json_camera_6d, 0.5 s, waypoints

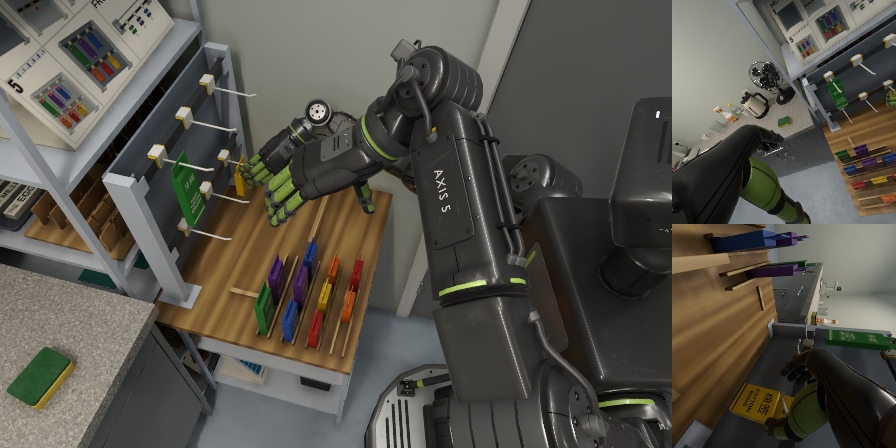R -204 -139 1185, -75 21 63, -27 77 -58, 62, tips 15 8 125, 21 85 126, 4 85 126, -13 86 122, -28 88 109. L -16 -25 591, -4 59 80, 100 3 2, 96, tips 15 12 123, 21 -106 124, 4 -106 125, -13 -107 122, -28 -104 102. Base. Camera 1044, 4 -59 -80
{"right": {"position": [-0.204, -0.139, 1.185], "rotation": [0.605, 0.604, 0.519, -0.274, 0.770, -0.576], "gripper": 0.062, "thumb": [0.015, 0.008, 0.125], "index": [0.021, 0.085, 0.126], "middle": [0.004, 0.085, 0.126], "ring": [-0.013, 0.086, 0.122], "little": [-0.028, 0.088, 0.109]}, "left": {"position": [-0.016, -0.025, 0.591], "rotation": [0.016, -0.804, 0.595, 0.999, 0.034, 0.019], "gripper": 0.096, "thumb": [0.015, 0.012, 0.123], "index": [0.021, -0.106, 0.124], "middle": [0.004, -0.106, 0.125], "ring": [-0.013, -0.107, 0.122], "little": [-0.028, -0.104, 0.102]}, "base": [0.000, 0.000, 0.000]}

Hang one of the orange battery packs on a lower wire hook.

{"right": {"position": [-0.042, -0.057, 1.109], "rotation": [0.598, 0.603, 0.527, -0.266, 0.770, -0.579], "gripper": 0.062, "thumb": [0.015, 0.009, 0.124], "index": [0.021, 0.086, 0.126], "middle": [0.004, 0.086, 0.126], "ring": [-0.012, 0.086, 0.122], "little": [-0.028, 0.088, 0.109]}, "left": {"position": [-0.016, -0.024, 0.591], "rotation": [0.016, -0.803, 0.595, 0.999, 0.034, 0.020], "gripper": 0.096, "thumb": [0.015, 0.012, 0.123], "index": [0.021, -0.106, 0.124], "middle": [0.004, -0.106, 0.125], "ring": [-0.013, -0.107, 0.122], "little": [-0.028, -0.104, 0.102]}, "base": [0.000, 0.000, 0.000]}
